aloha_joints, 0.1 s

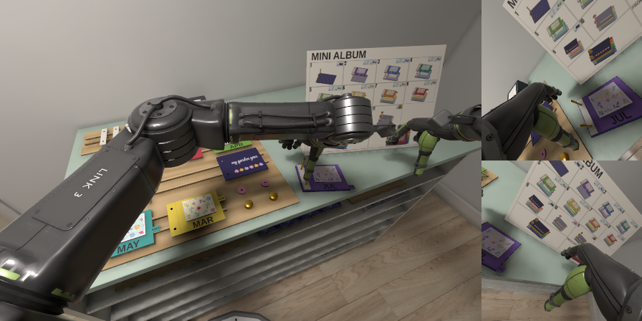R joints 99 73 -95 101 79 -59 24, 523 -372 897, 0 0 -100, 99 13 0, 96, tips 15 -10 124, 24 104 125, 6 104 125, -10 40 66, -21 39 60. L joints 91 -9 -89 75 54 -100 90, 504 -112 875, -2 12 -99, -98 -21 0, 96, tips 15 10 124, 21 -105 125, 4 -102 126, -12 -102 122, -28 -102 103. Torso joints 301. Base. Head 6 46. Camera 102 4 1271, 69 7 -72, 10 -100 0
[1.593, -0.156, -1.556, 1.307, 0.947, -1.742, 1.577, 1.00, 0.015, 0.010, 0.124, 0.021, -0.105, 0.125, 0.004, -0.102, 0.126, -0.012, -0.102, 0.122, -0.028, -0.102, 0.103, 1.735, 1.268, -1.656, 1.759, 1.376, -1.034, 0.424, 1.00, 0.015, -0.010, 0.124, 0.024, 0.104, 0.125, 0.006, 0.104, 0.125, -0.010, 0.040, 0.066, -0.021, 0.039, 0.060, 0.301, 0.000, 0.000, 0.000, 0.100, 0.799]

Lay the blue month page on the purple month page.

[1.636, -0.009, -1.577, 1.442, 0.998, -1.739, 1.597, 1.00, 0.015, 0.010, 0.123, 0.021, -0.104, 0.125, 0.004, -0.103, 0.126, -0.012, -0.104, 0.122, -0.028, -0.104, 0.103, 1.738, 1.267, -1.667, 1.760, 1.374, -1.027, 0.427, 1.00, 0.015, -0.010, 0.124, 0.024, 0.104, 0.125, 0.006, 0.103, 0.125, -0.010, 0.040, 0.066, -0.021, 0.039, 0.060, 0.303, 0.000, 0.000, 0.000, 0.100, 0.798]
